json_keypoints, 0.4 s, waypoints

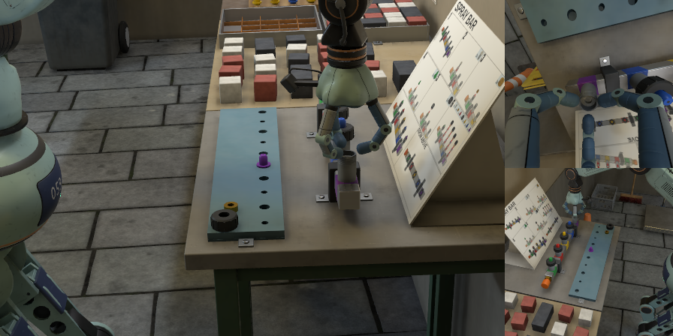R 590 -176 106, 1 0 -100, 68 73 0, 30, tips 0 -24 132, 20 11 132, -20 11 132. Base. Camera 447 -1407 647, -1 91 -41, 100 -1 -4
{"arm": {"points": [589.1, -176.3, 226.5, 572.7, -194.8, 106.4, 606.9, -157.9, 106.5], "thumb": [0.0, -23.6, 132.3], "index": [19.6, 11.4, 132.1], "middle": [-20.4, 10.9, 131.9]}, "base": [0.0, 0.0, 0.000]}

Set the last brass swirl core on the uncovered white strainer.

{"arm": {"points": [542.2, -178.3, 262.7, 524.7, -196.4, 142.5, 561.0, -159.4, 142.9], "thumb": [0.0, -23.9, 132.8], "index": [20.9, 11.6, 132.5], "middle": [-20.7, 11.4, 132.9]}, "base": [0.1, 0.1, 0.000]}
